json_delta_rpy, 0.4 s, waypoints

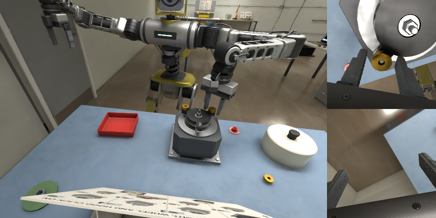R 350 -420 332, 0 0 -100, 7 100 0, 110. L 352 303 168, 0 0 -100, -36 -93 0, 44. Base. Camera 870 303 498, -76 -30 -57, -38 92 2

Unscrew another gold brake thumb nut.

{"right": {"position": {"x": 0.0, "y": -0.1, "z": -0.1}}, "left": {"position": {"x": -0.1, "y": 0.0, "z": 0.0}, "rotation": {"roll": -0.1, "pitch": -0.5, "yaw": 0.0}, "grip": 0.18}, "base": {"forward": -0.2, "left": 0.0, "turn_left": 0.0}}
